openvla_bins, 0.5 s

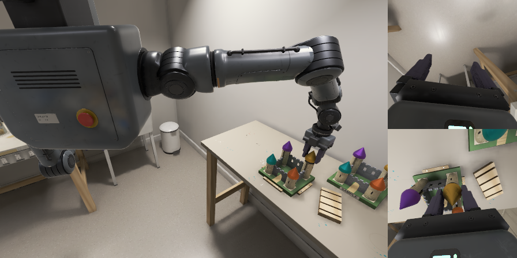R 511 122 792, 3 86 51, 53 42 -74, 43. L -597 115 1103, 3 86 51, -100 0 6, 94. Base. Camera 1515, -3 -86 -51

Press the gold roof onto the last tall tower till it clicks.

128 133 131 128 128 128 90 128 128 128 128 128 128 255 128 128 128
